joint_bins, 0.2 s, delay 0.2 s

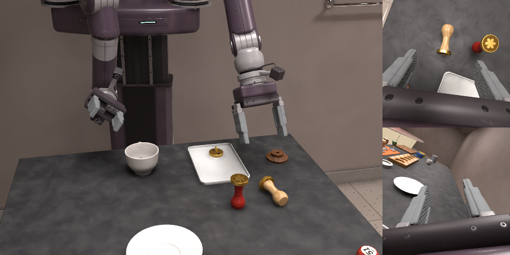R joints -37 64 62 65 26 -108 147, 459 -5 176, 97 21 12, 10 -78 61, 55. L joints 24 12 95 45 155 2 24, 469 368 136, 46 19 -87, 39 -92 1, 94. Torso joints 903. Camera 1384 197 610, -90 0 -44, 0 100 0

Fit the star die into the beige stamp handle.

128 128 128 128 128 128 128 148 128 127 128 130 128 128 128 255 128
